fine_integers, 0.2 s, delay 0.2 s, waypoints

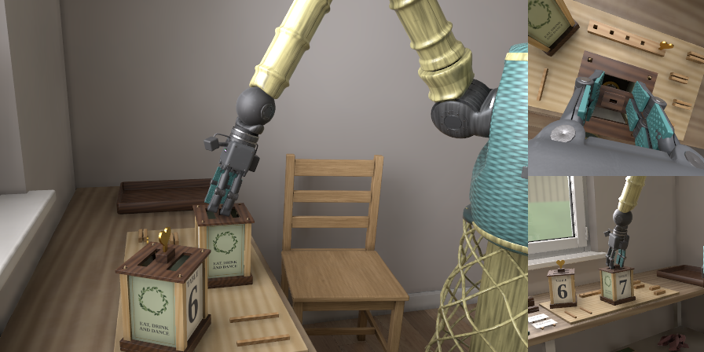R 661 -537 945, 29 -20 -94, -57 -82 0, 46. Base. Camera 1324 176 1275, -73 -63 -26, -66 75 3
66073,-53655,94508,28572,-8878,5178,4616,0,0,0

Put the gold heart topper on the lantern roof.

66187,-53982,97391,28667,-8868,5129,4549,32,-2,1
